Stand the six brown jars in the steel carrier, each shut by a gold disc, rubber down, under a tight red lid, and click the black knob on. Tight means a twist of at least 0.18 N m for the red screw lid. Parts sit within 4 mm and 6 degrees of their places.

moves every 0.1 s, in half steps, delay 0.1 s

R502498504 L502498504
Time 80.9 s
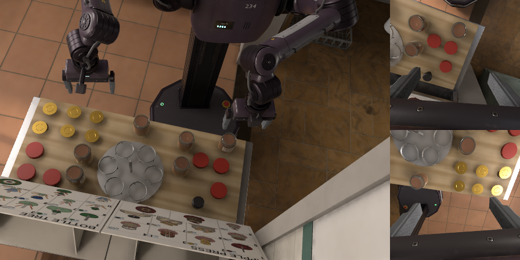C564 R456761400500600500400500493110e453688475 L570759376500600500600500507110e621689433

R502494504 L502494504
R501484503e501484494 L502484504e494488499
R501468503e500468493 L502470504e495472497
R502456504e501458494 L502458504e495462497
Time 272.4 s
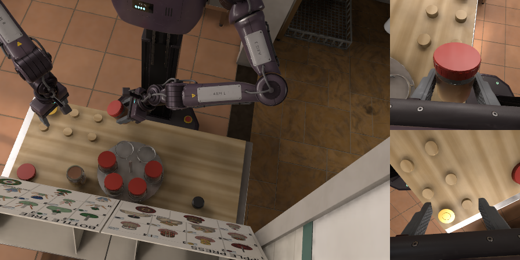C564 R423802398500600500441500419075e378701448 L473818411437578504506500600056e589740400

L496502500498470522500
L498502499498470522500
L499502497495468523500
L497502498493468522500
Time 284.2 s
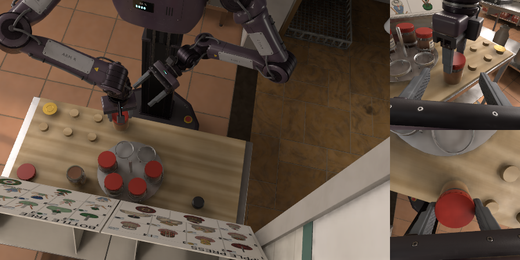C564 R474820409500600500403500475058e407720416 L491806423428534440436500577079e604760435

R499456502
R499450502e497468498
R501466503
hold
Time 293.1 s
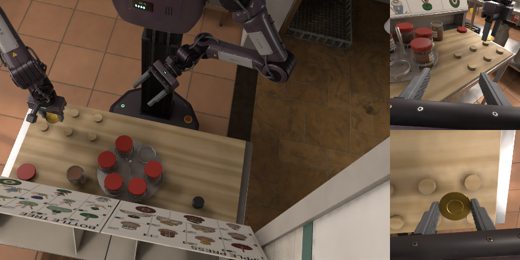C564 R417821403500600500402500518050e376712453 L491806424428534440436500577079e604760435

R547472409
R547474409
R547476409e557494420
R547478409e563494421
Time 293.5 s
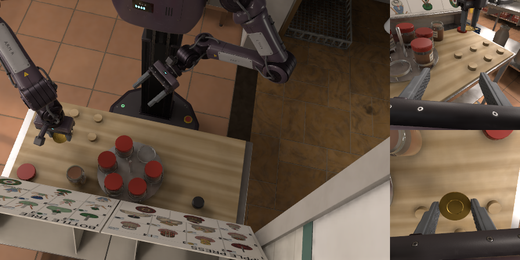C564 R427815383500600501402500518050e385712436 L491806423428534440436500577079e604760435

R546480406e568500429
R545484408e573500435
R542490413
R536498426
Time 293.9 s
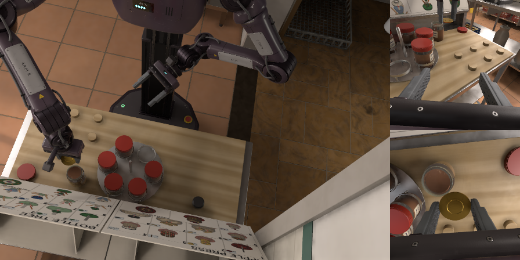C564 R437811362500600501402500518050e400710420 L491806423428534440436500577079e604760435

R524498458
R508496486497500501500
hold
hold
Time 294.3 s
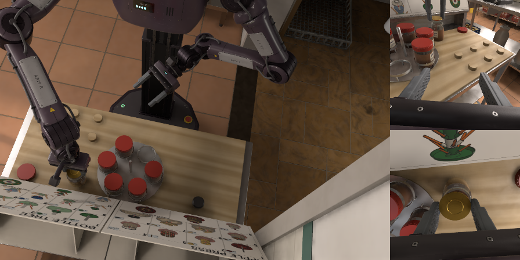C564 R442812354500600500402500518050e410712414 L492806423428534440436500577079e604760435

hold
hold
R499500502
R499500502
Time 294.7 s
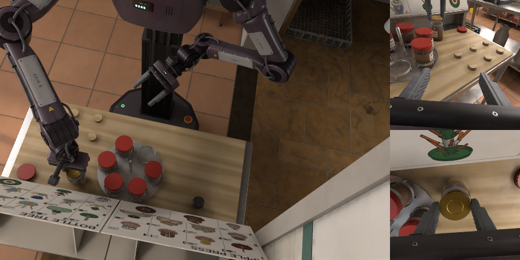C564 R441811354500600500402500518050e410712414 L491806424428534440436500577079e604760435

hold
hold
R499510506
R497522508
R497522508
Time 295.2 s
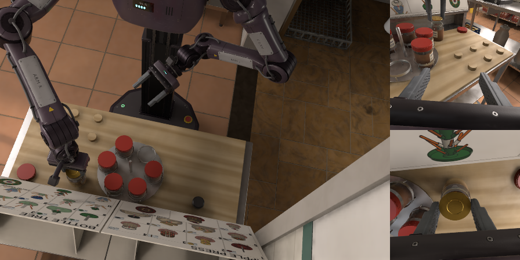C564 R441813354500600500402500518050e410712414 L491806424428534440436500577079e604760435

R500516504
R501508503
hold
hold
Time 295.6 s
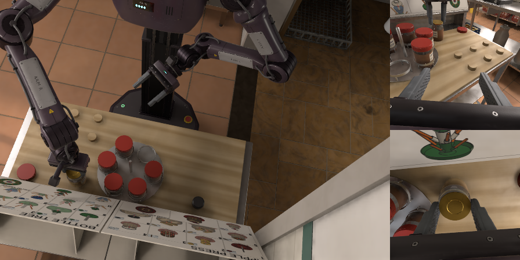C564 R441816354500600499402500518050e410714414 L491806424428534440436500577079e604759435

hold
R500506504502500501522
hold
hold
hold
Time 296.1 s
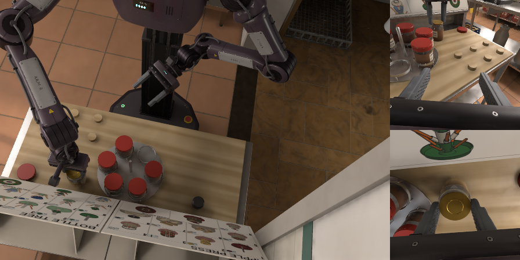C564 R441816354501600500402501518050e410714414 L491806424428534440436500577079e604759435

hold
hold
hold
hold
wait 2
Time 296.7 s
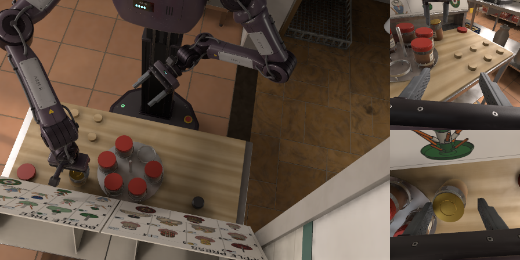C564 R441816354501600500402501518072e410714414 L491806424428534440436500577079e604760435

R498508503
R498526503
R498546503
R490566508
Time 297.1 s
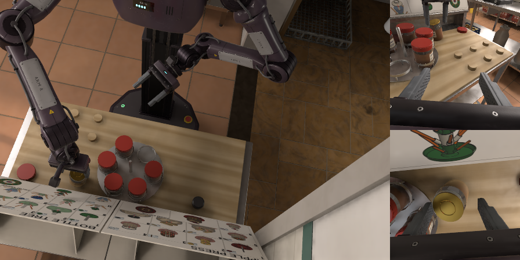C564 R442816354502600499402502518073e411715414 L492806424428534440436500577079e604759435

R479580511
R466574517
R493504496501500498500 L490500496 B500500500
hold
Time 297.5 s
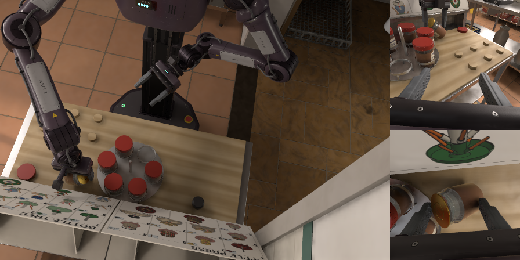C564 R444821353504600498402505517077e412718414 L492806424428534440436500577079e604760435

hold
L503498507
hold
R497504508
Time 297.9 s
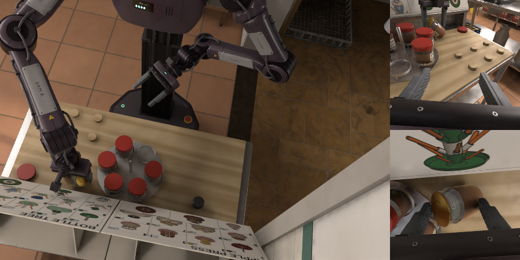C564 R443821352505600499402505518076e412718414 L492806423428534440436500577079e604759435

R496504507497500493500
R491502506494500487500
R489504507492500483500
R489504507492500483500
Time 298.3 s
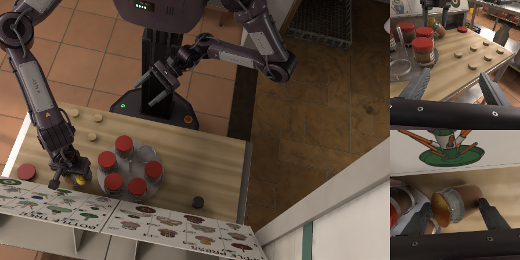C564 R443821353510599496402510517076e408718416 L492806424428534440436500577079e604759435

R489504510493500484500
R490504508495500485500
R490506508493500484500
R490506508493500484500
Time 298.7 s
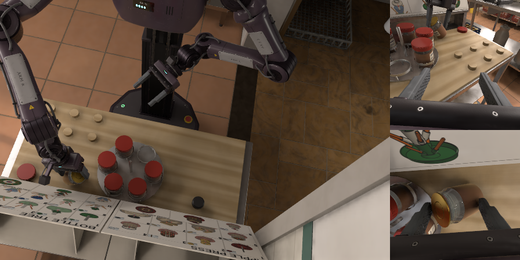C564 R441820353523597491404524516076e400720422 L492806424428534440436500577079e604759435

R490506508493500484500
R490506508493500484500
R490508508493500484500
R491508506493500484500
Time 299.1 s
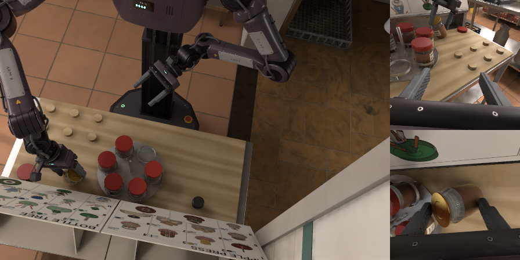C564 R439820354536592485409538514076e394722428 L492806424428534440436500577079e604759435

R494508506496500491500
R497506505
hold
hold
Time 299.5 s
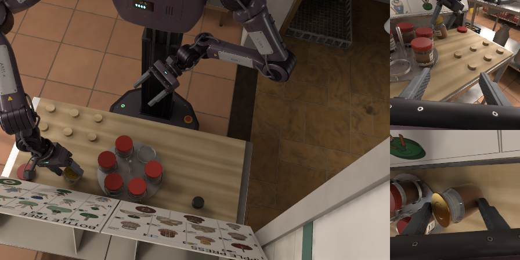C564 R438821355544588482412547513075e391723432 L491806424428534440436500577079e604759435

R497508505499500494500
R492510505496500488500
R491510506495500485500
R491510506496500488500
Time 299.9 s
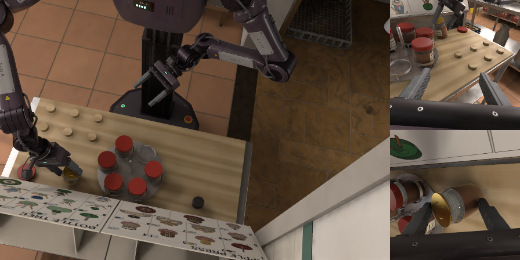C564 R437821355549585481415552512075e390724434 L492806424428534440436500577079e604759435

R494510506496500488500
R494510506496500488500e499508506
R496512507497500486500
R495508504495500485500
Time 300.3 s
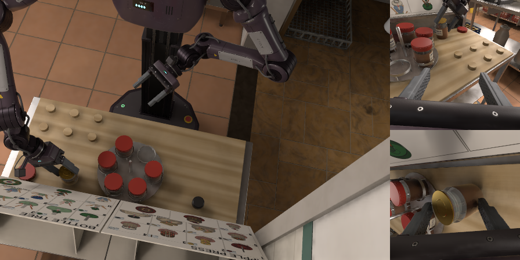C564 R435822356558578478422561510072e388727437 L491806424428534440436500577079e604759435

R495508504494502487500
R494510506494502487500
R494508506
R496508507501500498500
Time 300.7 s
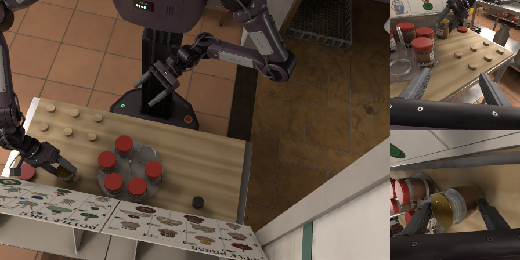C564 R434822356567570474429571507076e388730439 L492806424428534440436500577079e604759435

R497510505
hold
R497510505502500501514
R497506508502500501512
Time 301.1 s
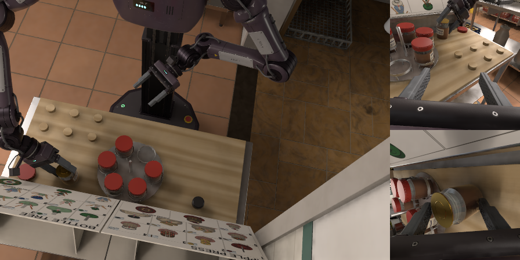C564 R434822356568568474430572506076e388730439 L492806424428534440436500577079e604759435

R499504509
hold
R502502504
hold
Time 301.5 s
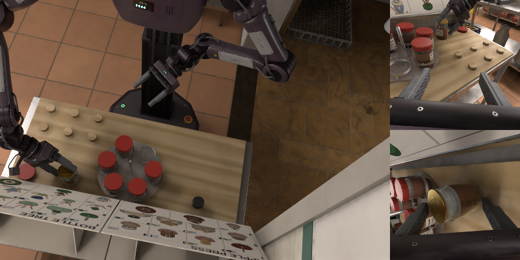C564 R433823357568569475430571507088e387730439 L491806424428534440436500577079e604759435

hold
hold
hold
hold
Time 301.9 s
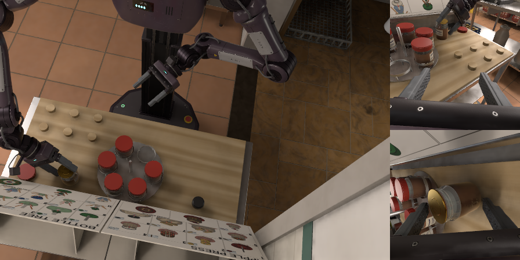C564 R434823357568569474430571507088e387730440 L492806424428534440436500577079e604759435

hold
hold
hold
R503496502
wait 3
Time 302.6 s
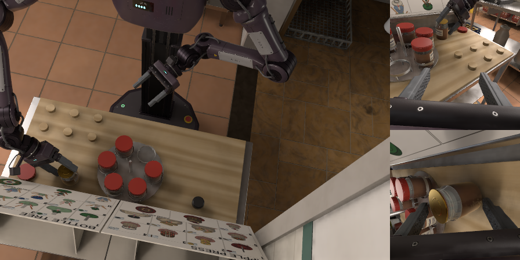C564 R434823357568569475430571507088e387730440 L491806424428534440436500577079e604759435

R490486508
R478474512
R474470512501500506500
R478472512504500509500
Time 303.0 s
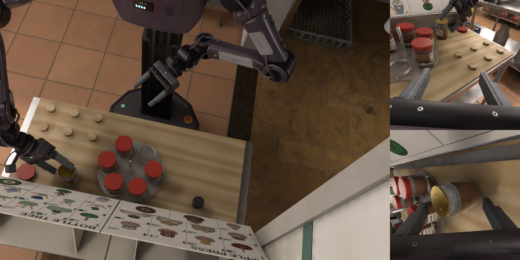C564 R431819358567569474430571507088e385728441 L491806424428534440436500577079e604759435

R483472508507500519500
R489470507511500528500
R498470503512500531500
R503472502513500532500
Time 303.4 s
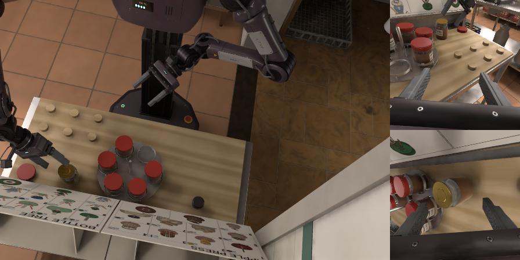C564 R427813359555581479419558511088e383722442 L491806424428534440436500577079e604759435

R510476499513500532500e518466459
R514478497512498533500
R517482496512498533500
R519486495513500532500
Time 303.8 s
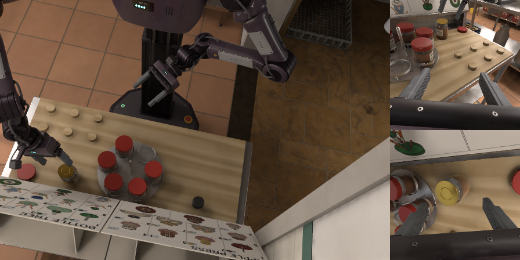C564 R429809359534593487408536515088e386714436 L491806424428534440436500577079e604759435

R520494494512500531500
R520500494510500532500
R519510495513500532500
R517514496513500529500
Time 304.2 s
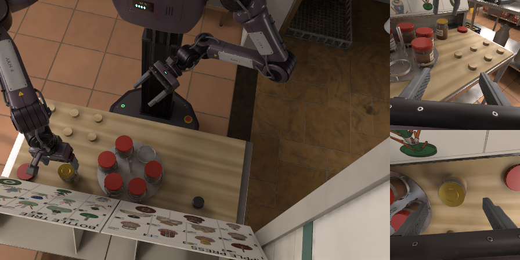C564 R433808357511599495402511517088e395711425 L492806424428534440436500577079e604759435

R510510499507500519500
hold
R500498504499500502500
hold
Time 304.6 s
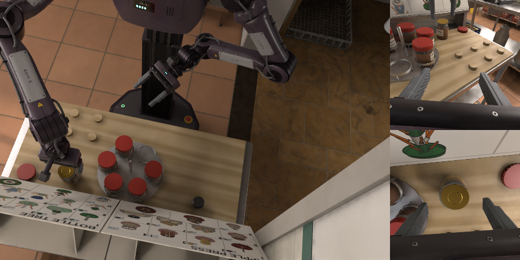C564 R434810356499600500402499518088e404711417 L492806423428534440436500577079e604760435

hold
hold
hold
R503504499500478500483
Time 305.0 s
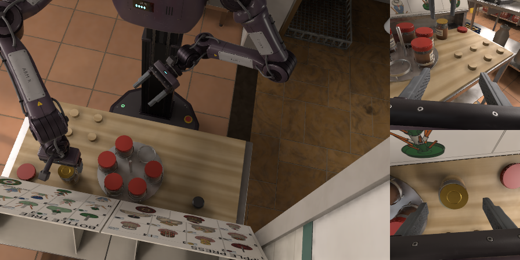C564 R434810356499600500402499517088e404711417 L492806424428534440436500577079e604759435

R501510498500456500500
R502510497500448500500e517492487
R505510496500450500500
R504512498500462500500
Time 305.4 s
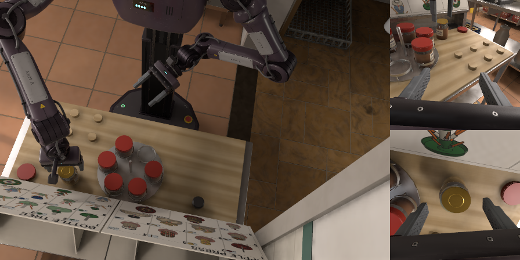C564 R435812355499600500401499486086e406711416 L492806424428534440436500577079e604759435

R502518501500476500500
R502522501498488499500
R499522502
R498512503500500500500
